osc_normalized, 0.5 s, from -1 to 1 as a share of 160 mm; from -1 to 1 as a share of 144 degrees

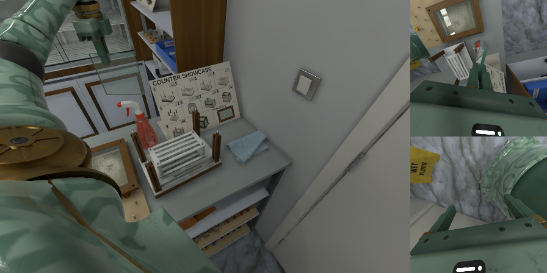R -9 -253 641, 1 0 -100, -32 95 -1, 110. L 297 701 1270, 0 -1 -100, 72 69 -1, 5. Base. Camera 86 57 1517, 51 49 -71, 69 -72 0

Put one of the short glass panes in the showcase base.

[0.000, 0.000, 0.000, 0.000, 0.000, 0.000, -1.00, 0.431, -0.447, -0.080, 0.000, 0.000, -0.119, 1.00, -0.001, 0.001, 0.000]
